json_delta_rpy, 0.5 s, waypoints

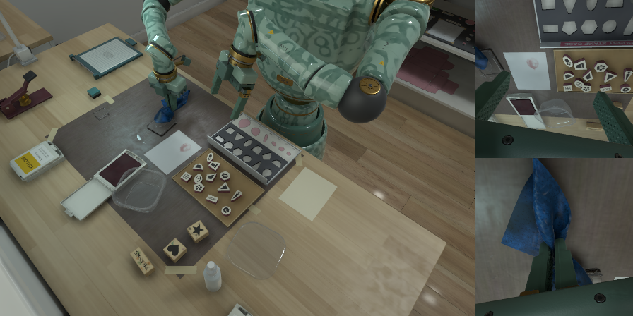R 395 -287 19, 1 0 -100, -11 99 0, 5. L 416 -52 177, 32 -16 -93, 42 91 -2, 100. Base. Camera 920 318 753, -51 -33 -80, -56 83 2

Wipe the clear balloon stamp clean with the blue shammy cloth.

{"right": {"position": {"x": -1.1, "y": -1.2, "z": 26.5}, "rotation": {"roll": 0.0, "pitch": -0.1, "yaw": 0.0}, "grip": 0.00}, "left": {"position": {"x": 10.1, "y": -17.6, "z": -15.5}, "rotation": {"roll": -1.9, "pitch": -3.6, "yaw": -9.9}}}
